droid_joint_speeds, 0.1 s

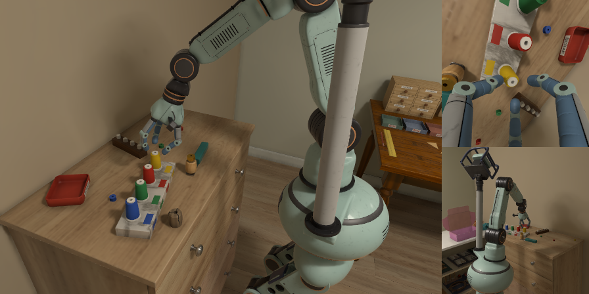R joints -35 10 114 0 31 16, 397 295 107, 24 25 -94, 92 26 30, 45, tips 0 -30 147, 26 15 147, -27 15 147. Torso joints 287. Base. Camera -140 821 563, 44 -73 -52, -84 -55 6

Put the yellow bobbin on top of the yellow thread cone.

[0.48, 0.02, -0.36, 0.37, 0.51, -0.70, 0.77, 0.000, -0.017, 0.000, 0.000, 0.000, 0.000, -0.017, 0.010, 0.000, 0.000, 0.000, 0.000, 0.00]
